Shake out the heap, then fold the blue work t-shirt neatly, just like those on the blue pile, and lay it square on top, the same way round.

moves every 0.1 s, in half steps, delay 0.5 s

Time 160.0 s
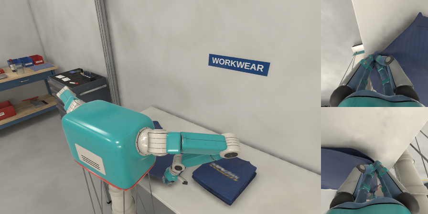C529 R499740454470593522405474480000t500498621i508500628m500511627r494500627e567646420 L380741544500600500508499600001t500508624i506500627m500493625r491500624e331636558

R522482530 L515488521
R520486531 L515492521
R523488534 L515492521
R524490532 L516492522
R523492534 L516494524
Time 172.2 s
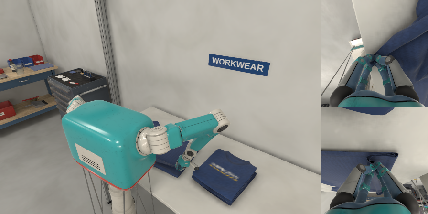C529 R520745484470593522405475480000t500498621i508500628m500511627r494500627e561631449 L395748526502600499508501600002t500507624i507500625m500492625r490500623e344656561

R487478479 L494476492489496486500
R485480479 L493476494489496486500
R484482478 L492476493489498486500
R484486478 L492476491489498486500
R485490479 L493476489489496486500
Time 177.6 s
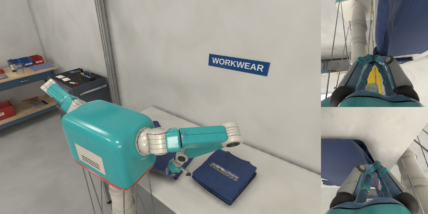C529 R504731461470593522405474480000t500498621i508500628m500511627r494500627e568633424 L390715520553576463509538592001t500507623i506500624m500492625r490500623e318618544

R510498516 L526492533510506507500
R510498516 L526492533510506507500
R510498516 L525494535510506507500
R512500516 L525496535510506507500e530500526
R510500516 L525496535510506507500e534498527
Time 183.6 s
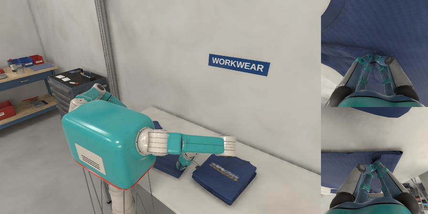C529 R521746485467593516407470480000t500498621i508500628m500511627r494500627e565651426 L428744574494600493542509590001t500507623i506500624m500492624r490500624e380640572

R503504503490498505500 L508508509488500511500
R501504502493498504500 L507506506489500507500
R501502502493498502500 L503504503493500504500
hold
hold
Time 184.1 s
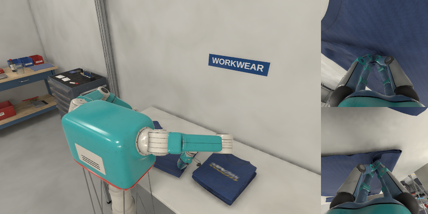C529 R523746487461592503409462482000t500498621i508500628m500511627r494500627e564652431 L431745577484596477540527587001t500507623i506500624m500492625r490500624e388646570

R499498498
hold
hold
hold
hold
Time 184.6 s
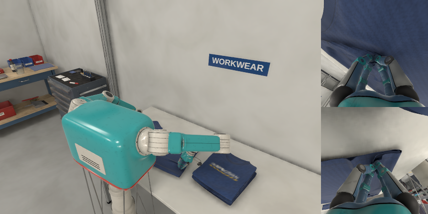C529 R523747488458591496411458484000t500498621i508500628m500511627r494500627e563654435 L432746579478593469538537585001t500507623i506500624m500492625r490500624e394652567

hold
hold
hold
hold
hold
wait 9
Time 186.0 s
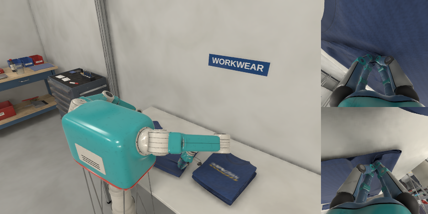C529 R523747488458591496411458483000t500498621i508500628m500511627r494500627e563654435 L432746579478593469538537585001t500506623i506500624m500492625r489500624e394652567

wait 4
R499496498502500501500 L499494498501498498500m500535470
R497494495502500499500 L495490494503498497500
R496490493505502497500e506486493 L492486491506498493500
R494484492509502497500 L488480486507498490500
R491480487512502493500 L483472480510496486500
R488478484515504492500 L480466475512494483500
R489478482515504492500 L477464472512494481500
R487478481514502494500 L474466469512494481500
R487478481514502494500 L475464465514494481500
R485478479514504494500 L474464463512494481500
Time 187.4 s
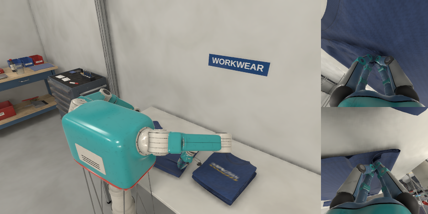C529 R523745487459591500410460482000t500498621i508500628m500511627r494500627e564652433 L431744578483595473539532587001t500507623i506500624m500492625r490500624e388647569

R485480479514504496500e506486475 L474462463508492481500
R485482481509502497500 L472462460501490484500
R487482481505500497500 L472460460496490486500
R487482481502500499500 L470456460491488489500e442468485
R485482479502500499500 L467454457489488488500e441468480
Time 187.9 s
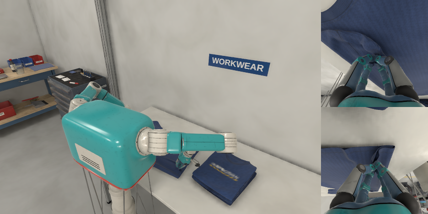C529 R520740483466593514407469480000t500498621i508500628m500511627r494500627e567646425 L425735570501599484537514592001t500507623i506500624m500492625r490500624e371634572

R485482479 L466456454487488488500
R485484479 L464458452487486488500
R485486479501500498500 L465462450487486488500
R484488476 L463466449489488488500
R484490476502500499500 L463474449489488488500
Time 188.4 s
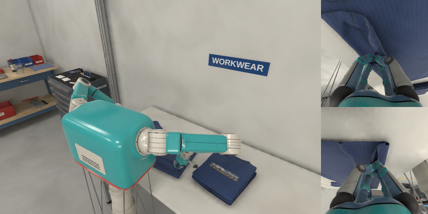C529 R517736479469593522406474480000t500498621i508500628m500511627r494500627e568643419 L419726561515598487531508595001t500507623i506500624m500492625r490500624e355625569

R484494476 L461484449487488488500
R483496474 L459494448487490488500
R481498473502502499500 L460500446487490488500
R481500473 L460506444487490488500
R479500473 L460510444489490486500
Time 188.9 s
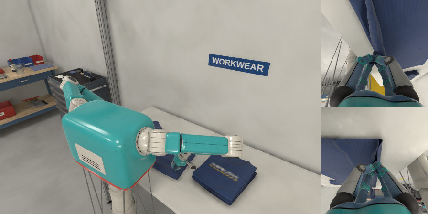C529 R513732473471593523405475479000t500498621i508500628m500511627r494500627e568643415 L410715548528593479521516597002t500507623i505500623m500492625r490500624e337619561

R480502471501500498500 L459514444489490486500
R480504471 L459520442487492488500i468500472
R480504471502500499500 L459524442487492488500
R483506474 L464524452491492489500
R484504478 L472522460494494492500
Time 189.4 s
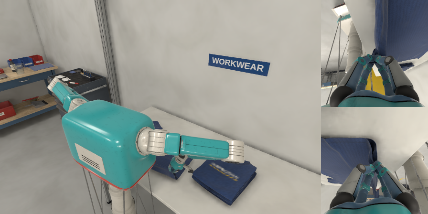C529 R508732466472593525405477480000t500498621i508500628m500511627r494500627e568645409 L399713533543586471512526596002t500507623i505500623m500491625r490500624e324617550

R488502486 L481514471495496494500
R492502491 L488508484497498497500
L493504494
hold
hold
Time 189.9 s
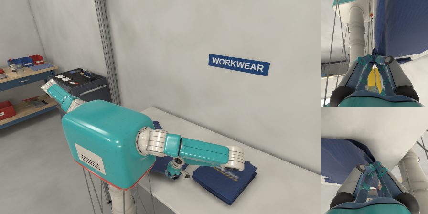C529 R503733459473593527405478479000t500498621i508500628m500511627r494500627e566649404 L389718518555577467507534594002t500507623i505500623m500491625r490500624e317619544

hold
hold
hold
hold
hold
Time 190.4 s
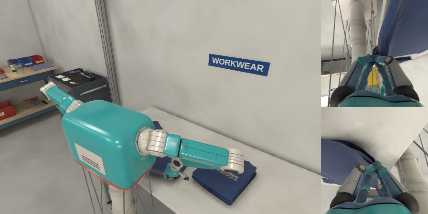C529 R501734456473593526405478479000t500498621i508500628m500511627r494500627e566651403 L386721514557575467507536593002t500507623i505500623m500491625r490500624e315622543

R502496501 L502494501
R503494503 L505490506
R506492508 L507486512502502501500
R509490511 L511480518503502503500
R512490514498500499500 L518474524503504505500
R513488519 L523470528503504505500e509480505
R513488519498500501500 L524472532505504506500e509484505
R515488519 L525476535505504504500e508490507
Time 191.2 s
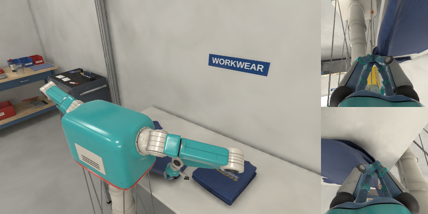C529 R501734457473593526405478479000t500498621i508500628m500511627r494500627e566650403 L387720515557575467507536593002t500507623i505500623m500491625r490500624e316621543

R513490519499500502500 L523480534505504506500e513492512
R511494518499498502500 L523484534505504506500e516498515
R513496519498498501500 L525486535504506507500
R513498519497500503500 L527490535503508511500
R512498516497500503500 L527490535502510513500
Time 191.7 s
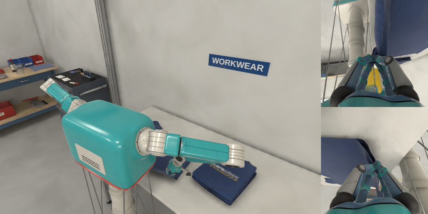C529 R505731462473593525405477480000t500498621i508500628m500511627r494500627e567647406 L392714522553579468509533594002t500507623i505500623m500491625r490500624e317616544

R510498516495498503500 L527492535502510513500
R512498516 L528492533504508514500
R512500516498500501500 L527494535504508516500
R511500514495500503500 L527496535502510515500
R511500514495498503500 L525498535500510515500
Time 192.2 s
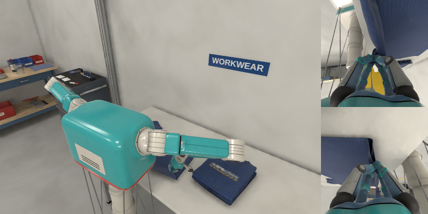C529 R508730467470593523405475480000t500498621i508500628m500511627r494500627e568643410 L399711532544584467512531594002t500507623i505500623m500491625r490500624e322616548

R510502516494498505500 L524504537497510516500
R511504514494500505500 L526512537495512515500
R509508513494498505500 L529520536495512517500
R509510513494498505500e499498523 L527526535495512517500
R511510514494498505500 L527530535495512517500
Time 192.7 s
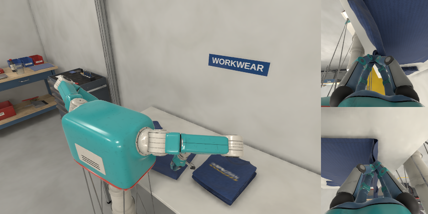C529 R511731471468593519406472480000t500498621i508500628m500511627r494500627e568641415 L405710541531589466516531594002t500507623i505500623m500491625r490500624e332617557

R509510513494498505500 L524530532495510517500
R509512513494500505500 L524530530495510515500e569528521
R511510514494500505500 L522530530495510515500e568528516
R509512513494498505500e500506508 L522532530495510515500e567532512
R509512511493498502500e496510520 L522532530493512515500
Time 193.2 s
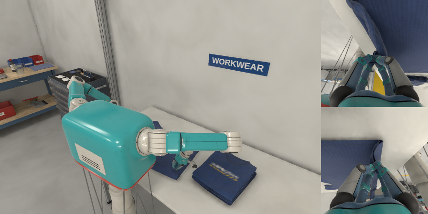C529 R514733475464592513408467480000t500498621i508500628m500511627r494500627e568641420 L412716552511591459521538590002t500507623i505500623m500491625r490500624e348622566

R509512513493498502500 L522532530494512513500
R509514513493498504500 L519536527494510513500
R507512511493498504500 L520534525494510513500
R508512509493498502500 L518532522494510513500
R506512508493498502500 L518532518494510513500
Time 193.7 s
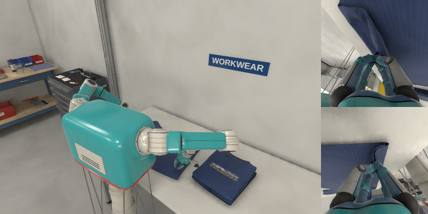C529 R517737478459591508410461481000t500498621i508500628m500511627r494500627e567643425 L419725560493588454523547585002t500507623i505500623m500491625r490500624e367630572

R505512510491498502500 L516532517496510513500
R504512507491498502500 L512530514497510511500
R505510506493500502500 L511528514495508509500
R503508505495500503500 L509524511496508507500
R503506503495498503500 L507518506498506508500
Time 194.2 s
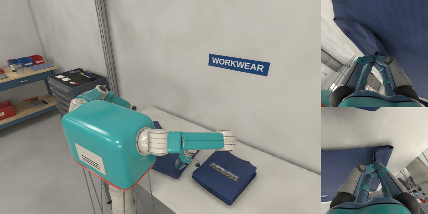C529 R519741482457590500411458482000t500498621i508500628m500511627r494500627e566646430 L424734568478583449525556579002t500507623i505500623m500491625r490500624e384642571

R501504502 L503510503498504506500
R500502500498500501500 L502506501
R498498499498500499500
R499498498
hold
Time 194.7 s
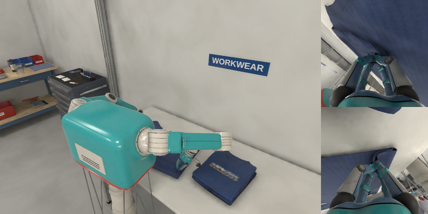C529 R520745484455589494412454484000t500498621i508500628m500511627r494500627e564650434 L427743571466578447526562574002t500507623i505500623m500491625r489500624e399655565

hold
R500498500 L500498500502502499500
L501498502505502497500
R501498502501500498500 L501498504507500496500
R501498502 L501498504510500495500
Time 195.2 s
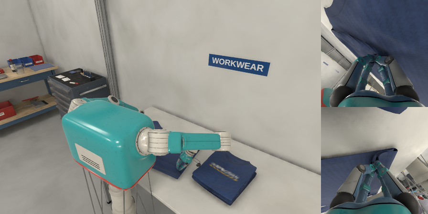C529 R520745484454589492413454484000t500498621i508500628m500511627r494500627e563651435 L427744572464577447526563573002t500506623i505500623m500491625r489500624e403659562

R501498502501500498500 L503498505511500493500
R501500502501500496500 L503498503511500493500
R501500502 L501498502508502494500
R499498502
L500498500502500499500
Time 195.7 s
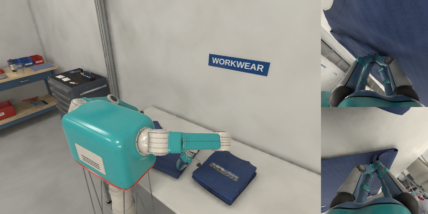C529 R521745484455589492412454484000t500498621i508500628m500511627r494500627e563651435 L428745573465580451528559576002t500507623i505500623m500491625r489500624e402658563

hold
L500496500
hold
hold
hold
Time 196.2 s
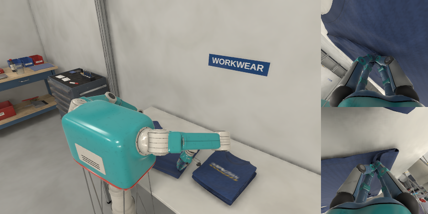C529 R521746485457590492412456484000t500498621i508500628m500511627r494500627e563651436 L428745574469584456531553579002t500507623i505500623m500491625r490500624e399654565

Rt500516488i461500470m500464471r536500472 Lt500479485i471500476m500532474r530500477
Rt500502496i480500485m500482485r518500486 Lt500494493i488500489m500515487r515500489
Rt500488501i505500494m500504495r493500495 Lt500512500i510500499m500493497r495500498
Rt500479503i514500495m500513497r481500498 Lt500514500i518500500m500485498r487500499
Rt500478503i518500495m500514498r477500498 Lt500518501i520500501m500484499r486500500
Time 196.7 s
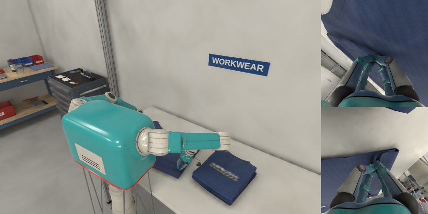C529 R521746485457590492412456484000t500498621i508500628m500511627r494500627e563651436 L429745574469585457531552580002t500507623i505500623m500491625r490500624e398654565

Ri516500499r485500499 Lt500510501i514500501m500488501r489500501
Rt500496500i507500500m500505500r495500499 Lt500504501i505500501m500495501r496500501
Ri502500501m500501501 Lm500499501
Rt500503499i497500500m500497500r504500499 Lt500499500m500501500
Rt500507497i492500497m500492497r509500497 Lm500501500
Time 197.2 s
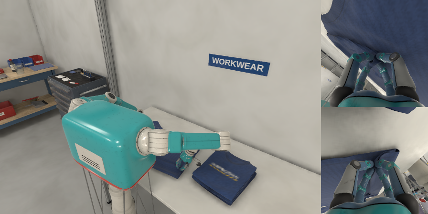C529 R521746485457590492412456484021t500483623i514500623m500517623r485500624e563651436 L429745574469585457531552580021t500518623i516500622m500483622r483500622e399654565

Rt500509496i488500495m500488495r513500495
Rt500506498i492500497m500492497r509500497
Rt500502501i497500500m500497500r503500500
Rt500499502i502500502m500502502r498500502
Rt500498501i504500502m500503502r496500502 Lt500503500i503500500m500497500r497500500
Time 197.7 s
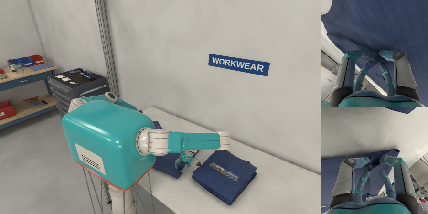C529 R521746485457590492412456484033t500477622i523500622m500523623r477500622e563651436 L429745574469585457531552580035t500524623i524500623m500476623r476500623e399654565

R502494499t500495501i507500502m500507502r493500502 L500494500502498499500t500511500i511500500m500488500r489500500
R505488497501500498500t500487502i514500503m500514503r486500503 L501490502504496499500t500517500i517500500m500483500r483500500
R509480497504500495500t500483502i518500502m500518502r481500502 L503482509507494498500
R514474496504502493500t500486501i515500501m500515501r484500501 L505476512509490498500
R519466499504502493500 L504468514515486498500m500496500
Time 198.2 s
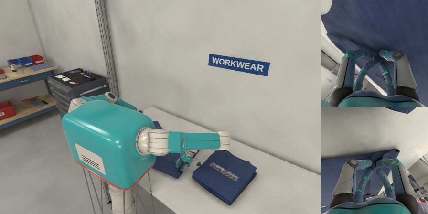C529 R521746485457590492412456484019t500483621i515500620m500515620r486500620e563651436 L429745574469585457531552580034t500524623i524500623m500476623r476500623e399654565

R520462504505500491500e509466492 L502462513518482497500
R519460512506500487500m500502500e506464502 L497460511518480495500
R516464517504500487500e504464507 L493464508519480493500
R517466520504500487500 L490466505519482491500e461446513
R518466524504502487500 L489464503519482491500e462444509
